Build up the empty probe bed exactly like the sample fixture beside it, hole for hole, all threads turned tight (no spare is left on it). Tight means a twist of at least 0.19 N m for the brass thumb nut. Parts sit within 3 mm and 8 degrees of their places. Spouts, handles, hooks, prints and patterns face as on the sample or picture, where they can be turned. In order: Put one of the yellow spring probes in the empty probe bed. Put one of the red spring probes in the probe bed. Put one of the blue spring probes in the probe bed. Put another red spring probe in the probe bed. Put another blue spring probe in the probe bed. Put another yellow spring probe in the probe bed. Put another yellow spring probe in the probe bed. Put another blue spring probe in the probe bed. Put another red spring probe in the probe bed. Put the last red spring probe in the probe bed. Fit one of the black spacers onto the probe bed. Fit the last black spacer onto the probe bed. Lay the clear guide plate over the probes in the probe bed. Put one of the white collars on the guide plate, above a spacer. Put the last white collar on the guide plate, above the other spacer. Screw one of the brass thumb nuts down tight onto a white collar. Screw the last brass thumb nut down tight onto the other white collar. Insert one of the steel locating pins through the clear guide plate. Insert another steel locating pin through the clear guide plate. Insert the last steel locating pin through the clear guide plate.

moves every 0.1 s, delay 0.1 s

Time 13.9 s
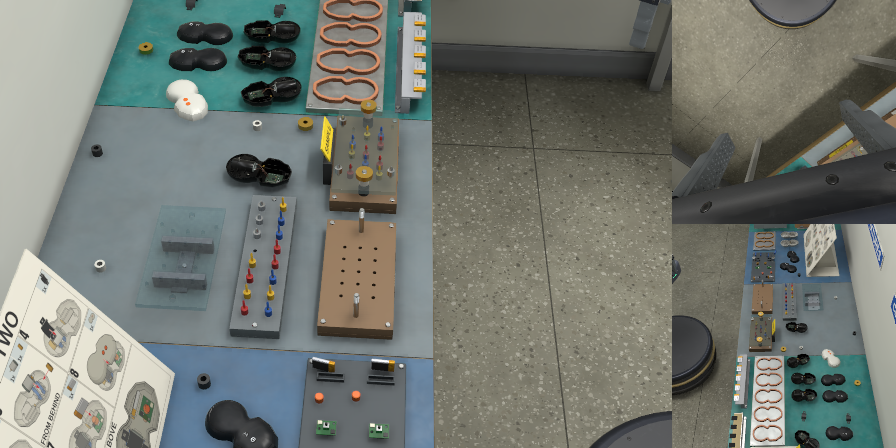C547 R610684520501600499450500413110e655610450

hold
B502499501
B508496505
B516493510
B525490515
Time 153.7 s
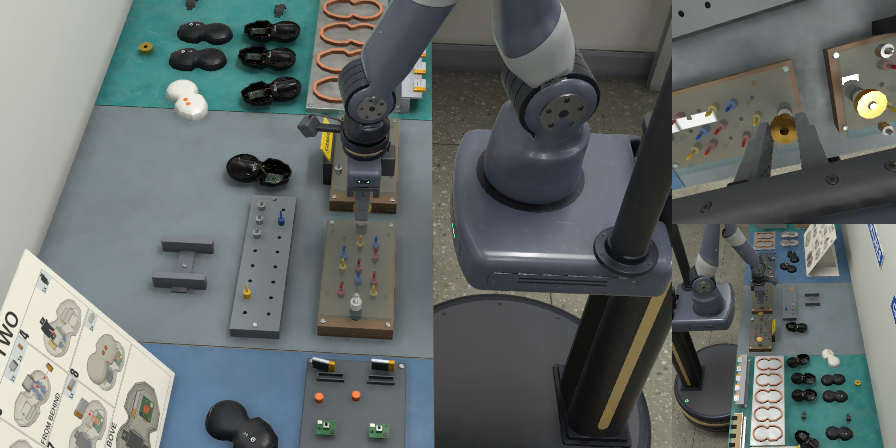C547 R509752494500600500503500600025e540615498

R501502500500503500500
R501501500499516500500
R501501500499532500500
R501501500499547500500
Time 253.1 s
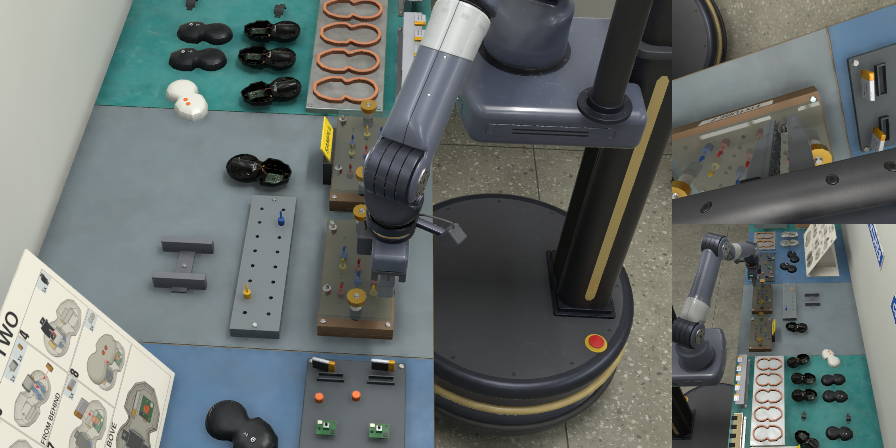C547 R516755458500600500493500400010e549645518

R500506501
R500506501
R500506501
R500505501
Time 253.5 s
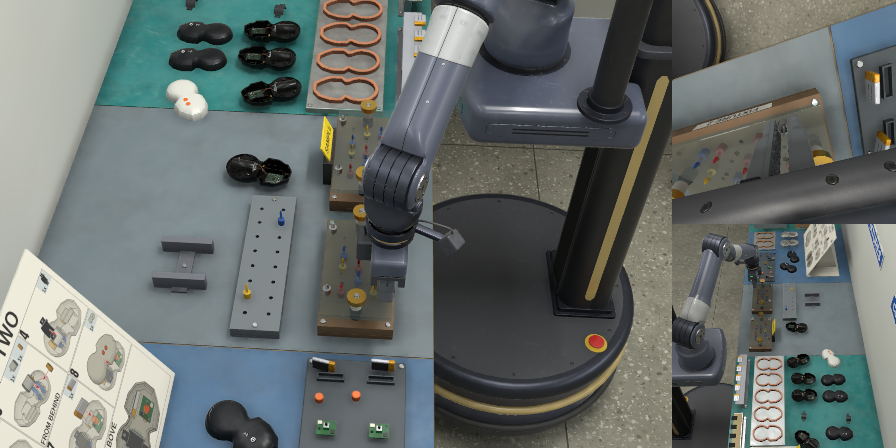C547 R516758458500600500493500400010e549647517

R500505501
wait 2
R500503501
R500501501500500500510
R500500501500500500509
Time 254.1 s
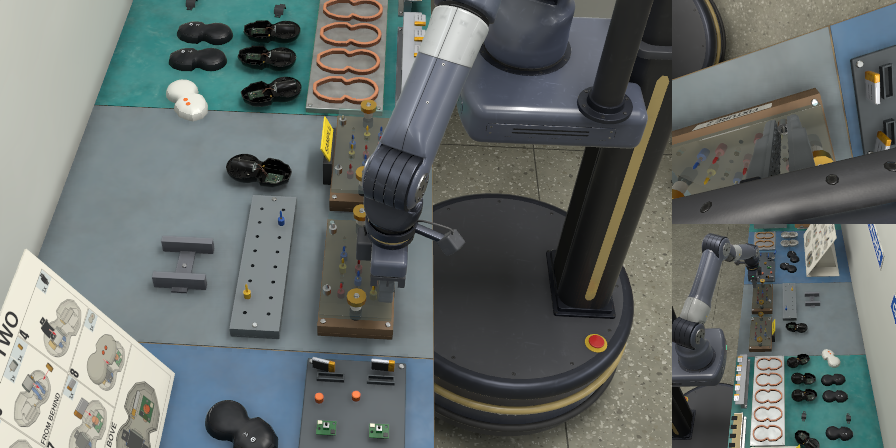C547 R516758458500600500493500400011e549647517

hold
hold
R501497501
R501489501
R501479501500500500540
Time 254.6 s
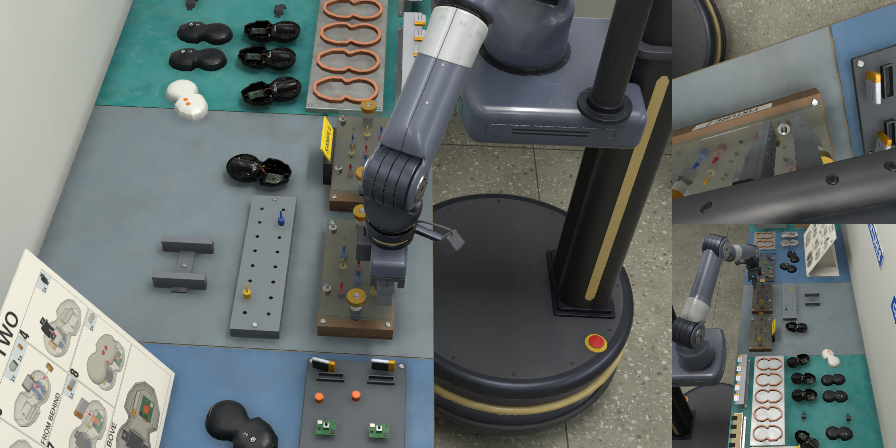C547 R516758458500600500493500400019e549647517

R500467501
R500459501
R500455500
R500457500
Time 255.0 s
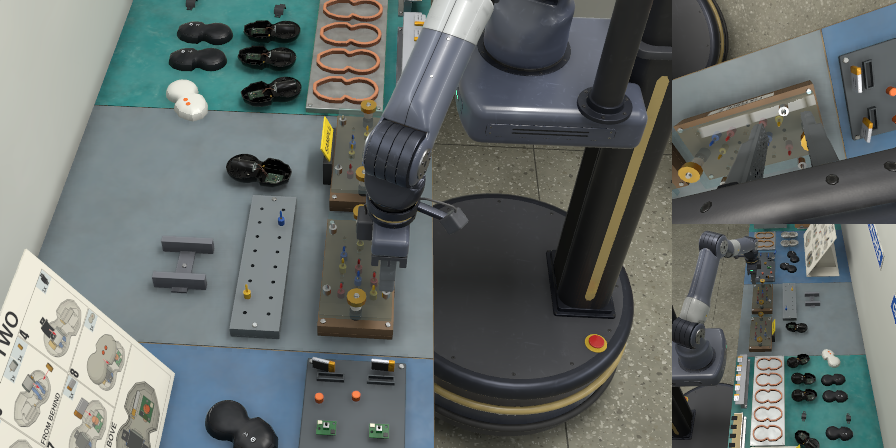C547 R516745458500600500493500400041e551641521

R501468501
R501479501
R500490501
R500497501
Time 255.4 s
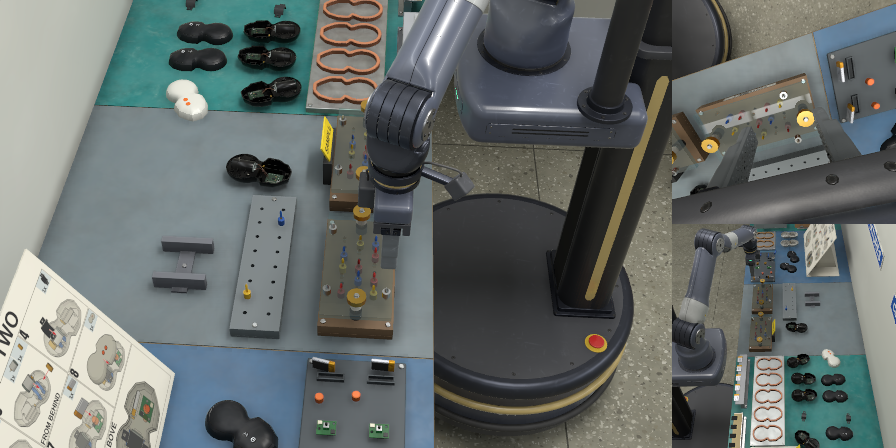C547 R516731458500600500493500400059e553635526

hold
hold
hold
hold
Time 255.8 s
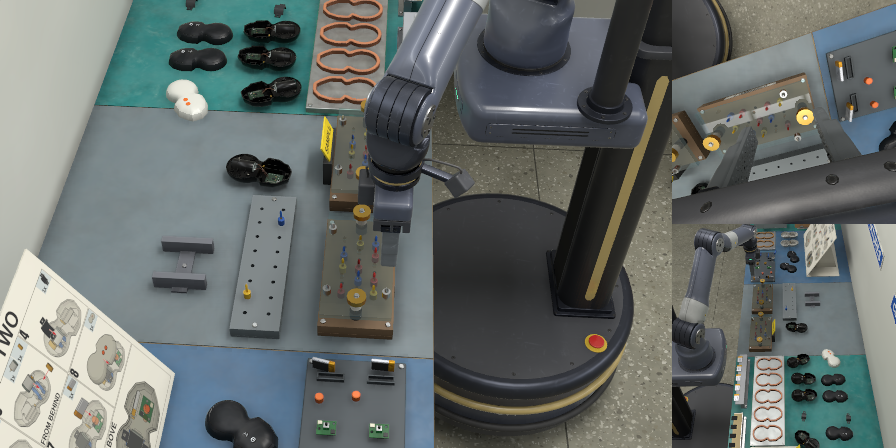C547 R516730458500600500493500400059e553635526

R500500501
hold
hold
hold
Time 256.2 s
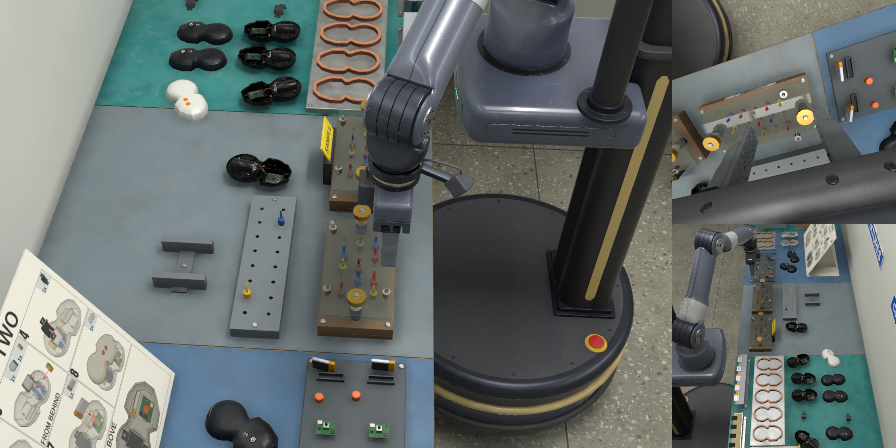C547 R516730458500600500493500400059e553635526

done
